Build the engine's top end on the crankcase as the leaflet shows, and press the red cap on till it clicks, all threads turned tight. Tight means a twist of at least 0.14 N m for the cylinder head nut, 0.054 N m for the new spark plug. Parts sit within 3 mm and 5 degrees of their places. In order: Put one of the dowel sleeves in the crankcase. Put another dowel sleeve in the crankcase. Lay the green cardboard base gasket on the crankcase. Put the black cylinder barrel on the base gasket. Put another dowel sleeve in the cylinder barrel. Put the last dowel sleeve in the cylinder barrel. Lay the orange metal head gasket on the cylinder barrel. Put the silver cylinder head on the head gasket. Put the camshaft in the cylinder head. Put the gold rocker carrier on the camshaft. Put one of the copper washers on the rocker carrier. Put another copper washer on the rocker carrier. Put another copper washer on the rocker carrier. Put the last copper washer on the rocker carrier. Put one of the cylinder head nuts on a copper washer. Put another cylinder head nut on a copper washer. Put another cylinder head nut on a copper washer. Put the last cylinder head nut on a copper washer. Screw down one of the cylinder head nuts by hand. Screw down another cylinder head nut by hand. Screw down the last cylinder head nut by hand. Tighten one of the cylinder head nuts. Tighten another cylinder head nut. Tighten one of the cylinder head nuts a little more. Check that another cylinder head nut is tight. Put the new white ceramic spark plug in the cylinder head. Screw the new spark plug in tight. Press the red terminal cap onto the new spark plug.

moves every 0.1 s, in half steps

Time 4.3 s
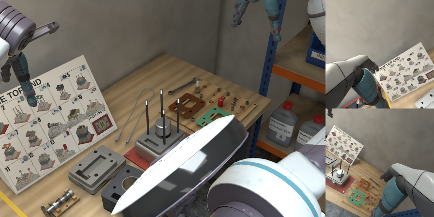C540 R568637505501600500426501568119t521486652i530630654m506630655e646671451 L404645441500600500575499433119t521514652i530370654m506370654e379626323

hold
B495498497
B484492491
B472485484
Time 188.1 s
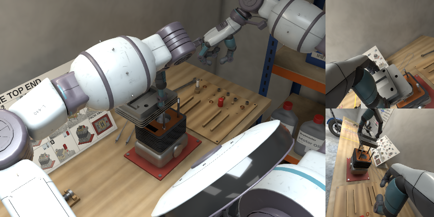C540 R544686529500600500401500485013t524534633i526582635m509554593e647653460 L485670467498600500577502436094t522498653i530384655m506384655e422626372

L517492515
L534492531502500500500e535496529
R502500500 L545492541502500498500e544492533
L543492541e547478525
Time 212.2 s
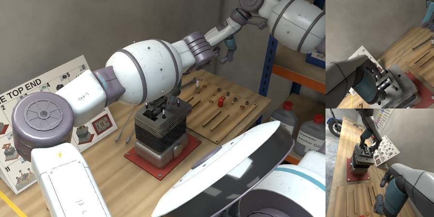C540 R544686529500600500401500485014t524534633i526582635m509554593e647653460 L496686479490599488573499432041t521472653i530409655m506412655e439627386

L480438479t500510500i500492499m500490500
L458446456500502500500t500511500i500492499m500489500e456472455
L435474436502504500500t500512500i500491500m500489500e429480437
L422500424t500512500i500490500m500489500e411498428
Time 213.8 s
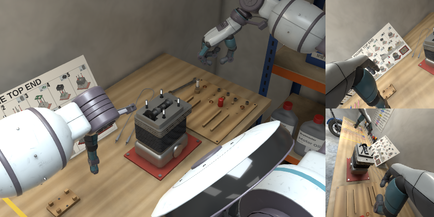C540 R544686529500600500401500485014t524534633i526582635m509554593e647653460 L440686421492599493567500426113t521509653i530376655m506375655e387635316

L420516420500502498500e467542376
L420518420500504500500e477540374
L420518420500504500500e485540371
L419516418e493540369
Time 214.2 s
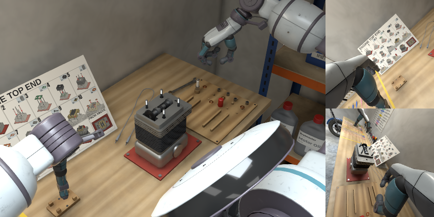C540 R544686529500600500401500485014t524534633i526582635m509554593e647653460 L423689404492599493565500424113t521509653i530376655m506375655e382643289

L419516418500502498500e501544370
L420516420500504498500e509544373
L420518420e516546374
L420516420502502500500e524546376
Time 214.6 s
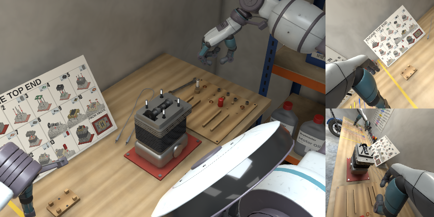C540 R544686529500600500401500485014t524534633i526582635m509554593e647653460 L407693387493600494563499423113t521509653i530376655m506375655e384652263

L420516420502502500500e531544379
L419516418500504500500
L419516418
L420518420500502498500
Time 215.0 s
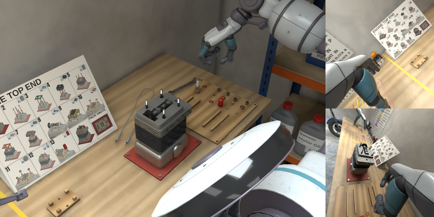C540 R544686529500600500401500485014t524534633i526582635m509554593e647653460 L390696370494600495561500421113t521509653i530376655m506375655e391662239

L420516420502502498500
L418516420502504500500
L419516418
L420516420500502500500
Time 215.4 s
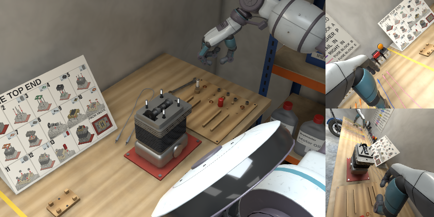C540 R544686529500600500401500485014t524534633i526582635m509554593e647653460 L376699355495600496560500420113t521509653i530376655m506375655e401669222

L420516420500502500500
L420516420500504500500
L419518418500504498500
L420516420e534516460
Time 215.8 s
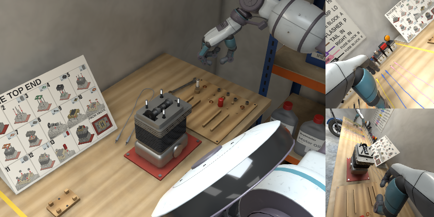C540 R544686529500600500401500485014t524534633i526582635m509554593e647653460 L358703336496600496557499418113t521509653i530376655m506375655e411673210

Re498502502 L420516420502502500500e531518468
L420516420502504500500e528516473
L420516420e523510480
L420520420500502500500e516508485
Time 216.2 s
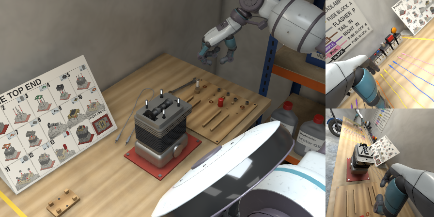C540 R544686529500600500401500485014t524534633i526582635m509554593e647654460 L341707319497600498555500417113t521509653i530376655m506375655e416676205

L419518418500502500500e512506490
L419516418500504500500e507504495
L420514420e502502500
L420516420500502500500
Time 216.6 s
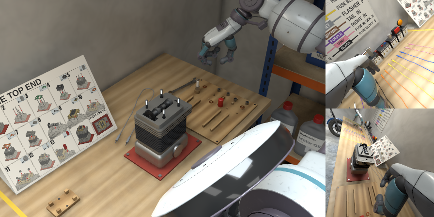C540 R544686529500600500401500485014t524534633i526582635m509554593e647653460 L325710302497600498553500415113t521509653i530376655m506375655e418677203

L420518420500502498500
L420518420500504498500
L420516422
L420516420500502500500
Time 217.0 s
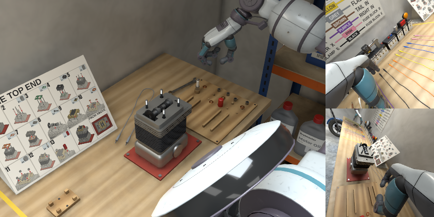C540 R544686529500600500401500485014t524534633i526582635m509554593e647653460 L308714286499600499551500414113t521509653i530376655m506375655e415675206

L420518420500502500500
L420518420500504500500
L420518420
L422518422498502500500
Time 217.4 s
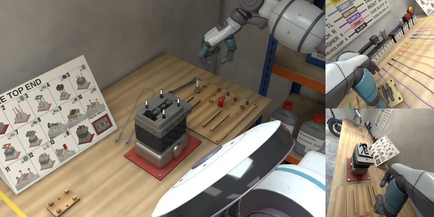C540 R544686529500600501401500485014t524534633i526582635m509554593e647653460 L292717269500600500549500413113t521509653i530376655m506375655e408673213

L437514436498502500500
L454510455
L476504478
hold
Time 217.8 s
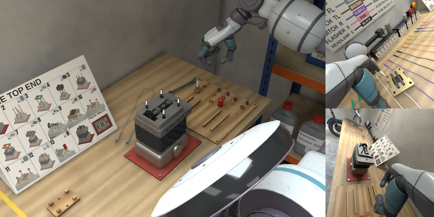C540 R544686529500600501401500485014t524534633i526582635m509554593e647653460 L282719258500600500548500412113t521509653i530376655m506375655e401672221

hold
hold
hold
hold
hold
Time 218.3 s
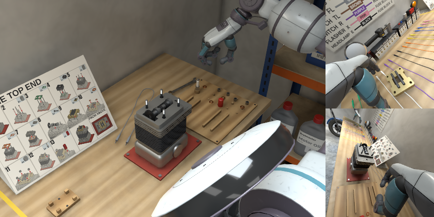C540 R544686529500600500401500485014t524534633i526582635m509554593e647653460 L282719258500600499548500412113t521509653i530376655m506375655e402672221

hold
hold
L517512515
L536524533
L547530541
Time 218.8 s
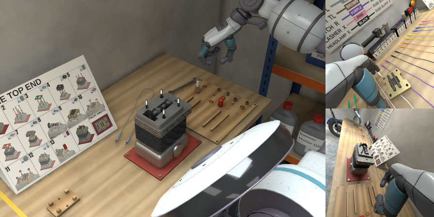C540 R544686529500600500401500485014t524534633i526582635m509554593e647653460 L286723263500600499548499412113t521509653i530376655m506375655e404673218

L545530541
L536532533
L524536522
L510538511
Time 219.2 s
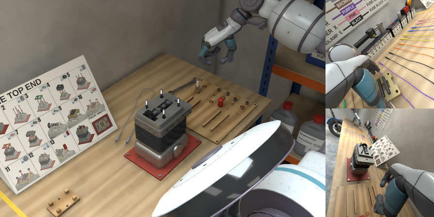C540 R544686529500600500401500485014t524534633i526582635m509554593e647653460 L293729269499600499548499412113t521508653i530376655m506375655e409674212

L503538504
L500536500
L500532500
L500520500
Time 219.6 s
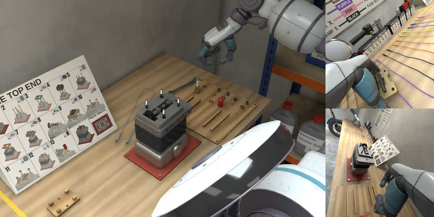C540 R544686529500600500401500485014t524534633i526582635m509554593e647653460 L293737269500600499548499412113t521508653i530376655m506375655e409674212

hold
L500500500
hold
Lt500498500i500502500m500501500
Lt500495500i500505500m500504500
Lt500495500i500505500
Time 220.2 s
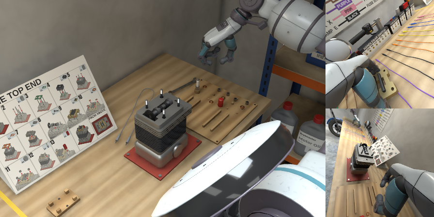C540 R544686529500600500401500485014t524534633i526582635m509554593e647653460 L293737269500600499548500412106t521505653i530380655m506378655e409675212

Lt500496500i500505500m500504500
Lt500496500i500505500m500504500
Lt500495500i500505500m500504500
Li500505500m500505500
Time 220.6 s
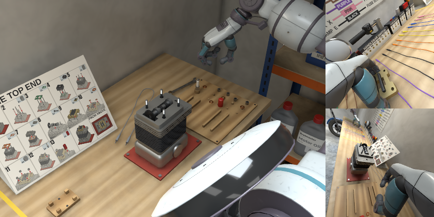C540 R544686529500600500401500485014t524534633i526582635m509554593e647653460 L293737269500600499548500412095t521499653i530385655m506383655e409675212

Lt500496500i499500500m500505500
Lt500496500i500499500m500505500
Lt500496500m500505500
Lt499500500i500501500m500500499
Lt500489501i500509501m500504500
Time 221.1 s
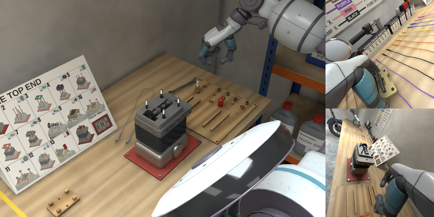C540 R544686529500600500401500485014t524534633i526582635m509554593e647653460 L293737269500600499548500412090t521497653i530386655m506386654e409675212

Lt501476500i500517501m500508500
Lt502467498i500521500m500512499
hold
Lt501468497i499521499m500512499
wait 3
L500490500
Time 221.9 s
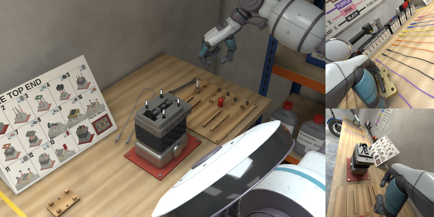C540 R544686529500600500401500485014t524534633i526582635m509554593e647653460 L293737269500600499548500412086t521494653i529388655m505388655e409675212

L500476500
L500452500
L502438500
L502450502
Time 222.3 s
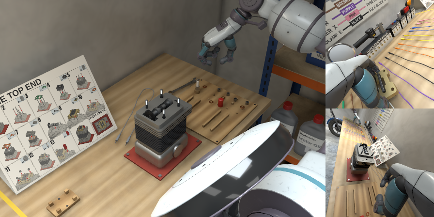C540 R544686529500600500401500485014t524534633i526582635m509554593e647653460 L293728269500600500548500412086t521494654i529388655m505388655e410674212

hold
hold
hold
hold
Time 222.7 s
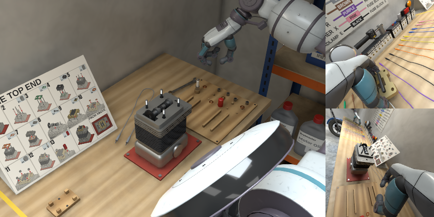C540 R544686529500600500401500485014t524534633i526582635m509554593e647653460 L293727269500600499548500412086t521494654i529388655m505388655e410674212

hold
hold
L502496500
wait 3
L510480511
L522464523
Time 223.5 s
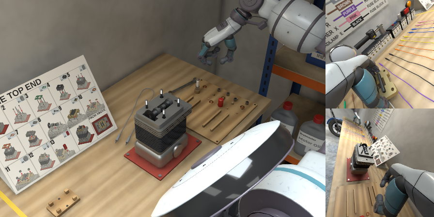C540 R544686529500600500401500485014t524534633i526582635m509554593e647653460 L294726269500600499548500412086t521494653i529388655m505388655e410674211

L546458547500498500500
L568466566502496500500
L580470578502496500500
L582472580500496500500
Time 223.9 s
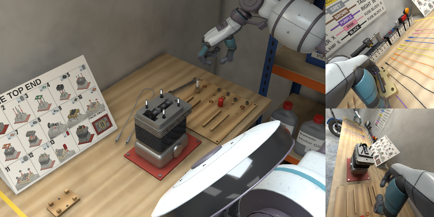C540 R544686529500600500401500485014t524534633i526582635m509554593e647653460 L306719282500600500550500414086t521494653i529388655m505388655e415673206

L581474582500496500500e519504479
L580474580502496500500e515508483
L578472580
L580474580502498498500
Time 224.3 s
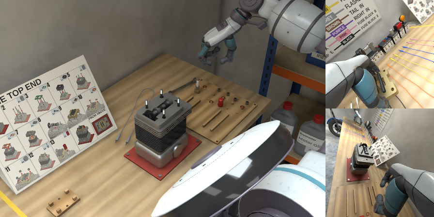C540 R544686529500600500401500485014t524534633i526582635m509554593e647653460 L322714299499600500553500415086t521494653i529388655m505388655e419674202

L580474580500496498500
L580474578500496498500
L580472578502496500500
L580474580502496500500
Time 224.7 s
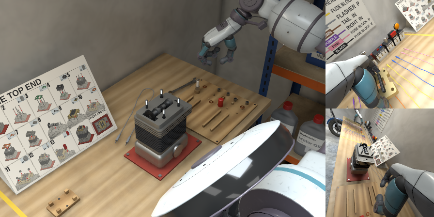C540 R544686529500600500401500485014t524534633i526582635m509554593e647653460 L338709315499600499555500417086t521494653i529388655m505388655e418673203

L578474580
L578474580500498498500
L578474580500496498500
L580474580502496500500
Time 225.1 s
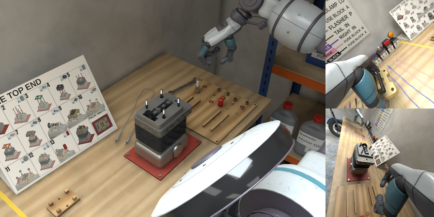C540 R544686529500600500401500485014t524534633i526582635m509554593e647653460 L354704332500600499558500418086t521494653i529388655m505388655e413672208

L580474580502496500500
L580474580
L580474580500498498500
Re498500500 L580476580500496498500e451486561
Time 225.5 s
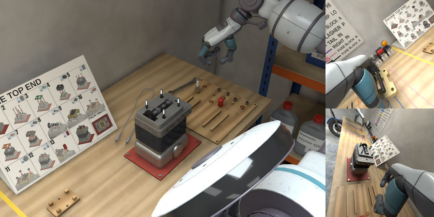C540 R544686529500600500401500485014t524534633i526582635m509554593e647653460 L371699349500600500560500420086t521494653i529388655m505388655e405671217

L580478580
L585476585
L587478587500498500500
L581480582500496500500
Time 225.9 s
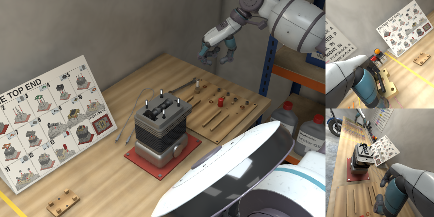C540 R544686529500600500401500485014t524534633i526582635m509554593e646653460 L387695365500600500562500421086t521494653i529388655m505388655e394667232

L580480580e455472597
L580480580e459466604
L580480580500498500500
L581480582
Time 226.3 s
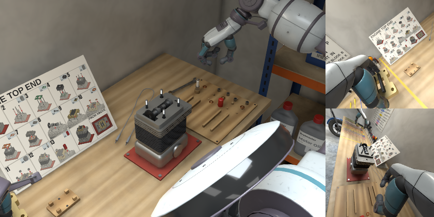C540 R544686529500600500401500485014t524534633i526582635m509554593e646653460 L404692382500600499563500422086t521494653i529388655m505388655e385661254

L581478582502498500500e474466624
L580480580502498500500e483462627
L580480580e489462628
L580480580500498498500e495464631
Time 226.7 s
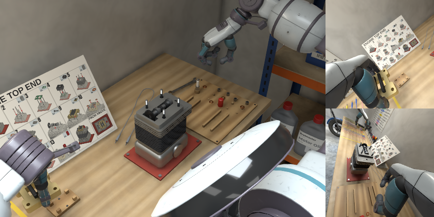C540 R544686529500600500401500485014t524534633i526582635m509554593e646653460 L420688399499600500564500424086t521494653i529388655m505388655e380654280

L580480580500498498500e504464631
L580480580500496500500e511462630
L582478580e519460627
L582480580502498500500e527466625
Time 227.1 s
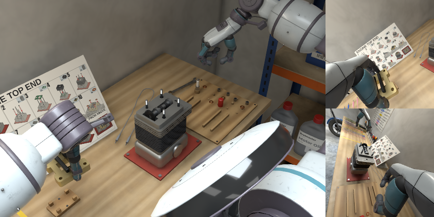C540 R544686529500600500401500485014t524534633i526582635m509554593e646653460 L436684416500600499566500425086t521494653i529388655m505388655e382647307

L580478580502498500500e534466622
L580480580e542464619
L580480580500498500500e547464614
L580478580502498500500e553468609
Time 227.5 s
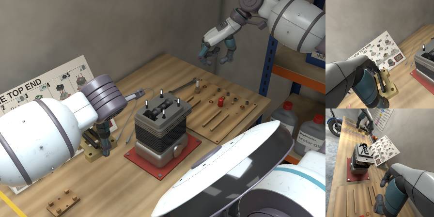C540 R544686529500600500401500485014t524534633i526582635m509554593e646653460 L453680433500600499567500426086t521494653i529388655m505388655e390639332

L580480580502496500500e558474608
L580480580e562478603
L580480580e567476596
L580478578502498500500e570476590
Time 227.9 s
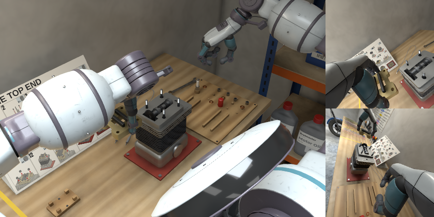C540 R544686529500600500401500485014t524534633i526582635m509554593e646653460 L469677450500600499569500427086t521494653i529388655m505388655e402634353

L580480578e576480589
L580478580502498500500e579478582
L580480580502498500500e584480579
L575484573502496500500e581486572
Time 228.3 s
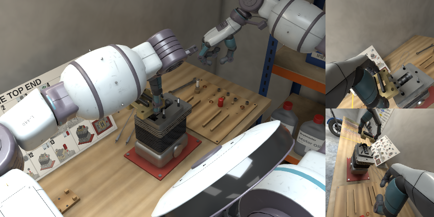C540 R544686529500600500401500485014t524534633i526582635m509554593e646653460 L486673467500600499570499429086t521494653i529388655m505388655e419630371

L548500547502490500500e557494549
L517512517502486500500
L498512498502488500500
L495504497
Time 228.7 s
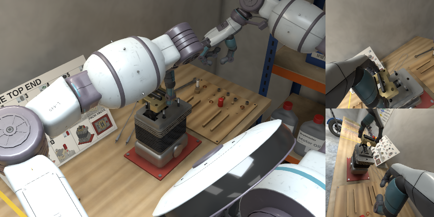C540 R545686529500600500401500485014t524534633i526582635m509554593e647653460 L492674473500600499576500435086t521494653i529388655m505388655e427630378

L498498498
hold
hold
hold
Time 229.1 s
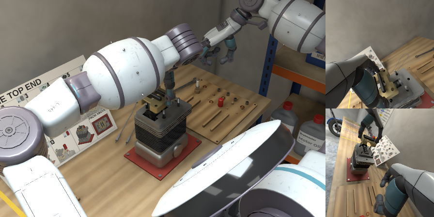C540 R544686529500600500401500485014t524534633i526582635m509554593e647653460 L492675473500600500576500435086t521494653i529388655m505388655e426630378

L498498498
hold
hold
hold
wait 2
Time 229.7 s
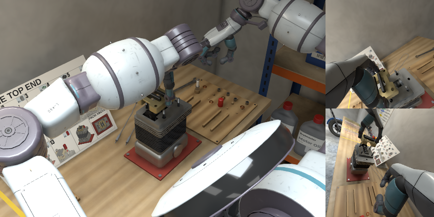C540 R544686529500600500401500485014t524534633i526582635m509554593e647653460 L491675473500600500576500435086t521494653i529388655m505388655e426630378

hold
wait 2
L517506519499500504500e527486514
L533514537497500507500e552466522
L535516539e552468522
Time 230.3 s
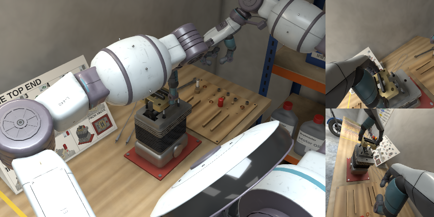C540 R544686529500600500401500484014t524534633i526582635m509554593e647653460 L495677477497600498576501435086t521494653i529388655m505388655e431627381

L524510524
L510504511
hold
L498498498
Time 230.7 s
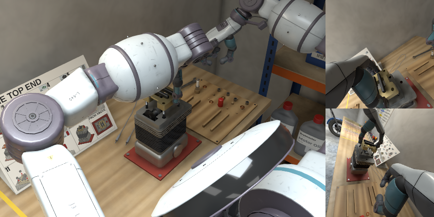C540 R544686529500600500401500484014t524534633i526582635m509554593e647653460 L497678480497600498576501435086t521494653i529388655m505388655e436626383

hold
hold
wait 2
L500496500
hold
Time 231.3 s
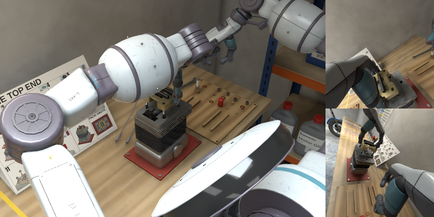C540 R544686529500600500401500485014t524534633i526582635m509554593e647653460 L497678480497600499576501435086t521494653i529388655m505388655e435626383

hold
hold
L500500500
L500502500
L500504500
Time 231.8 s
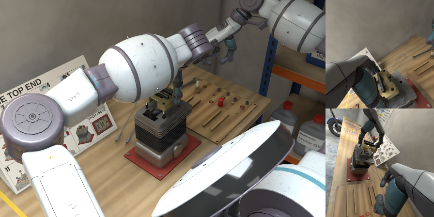C540 R544686529500600500401500485014t524534633i526582635m509554593e647653460 L497679480497600499576501435086t521494653i529388655m505388655e435626383

L502504500
L502504500
L500504500
L500506498
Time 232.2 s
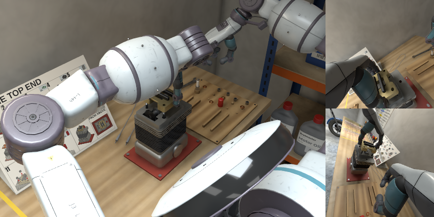C540 R544686529500600500401500485014t524534633i526582635m509554593e647653460 L497680480497600499576501435086t521494653i529388655m505388655e435627383

L500508498
hold
L500500500
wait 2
L502512500
